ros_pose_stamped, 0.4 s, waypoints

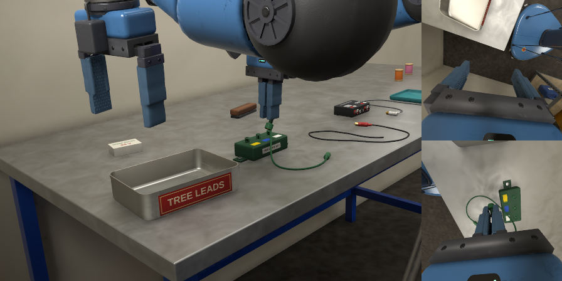R 477 -314 108, 4 4 -100, 97 -23 3, 9. L 445 104 213, 5 -6 -100, -100 7 -5, 94. Base. Camera 9 498 340, 58 -76 -29, -80 -59 -6
right_pose: {position: {x: 0.4770, y: -0.3137, z: 0.1084}, orientation: {x: -0.782, y: -0.622, z: -0.027, w: 0.004}}
right_gripper: {position: 0.0087}
left_pose: {position: {x: 0.4448, y: 0.1037, z: 0.2132}, orientation: {x: 0.681, y: -0.731, z: 0.039, w: 0.002}}
left_gripper: {position: 0.0940}
base: {forward: 0.0000, left: 0.0000, turn_left: 0.000}

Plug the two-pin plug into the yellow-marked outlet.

right_pose: {position: {x: 0.5216, y: -0.3123, z: 0.1065}, orientation: {x: -0.775, y: -0.618, z: 0.090, w: -0.094}}
right_gripper: {position: 0.0062}
left_pose: {position: {x: 0.4450, y: 0.1037, z: 0.2131}, orientation: {x: 0.681, y: -0.731, z: 0.039, w: 0.002}}
base: {forward: 0.0002, left: 0.0000, turn_left: 0.000}
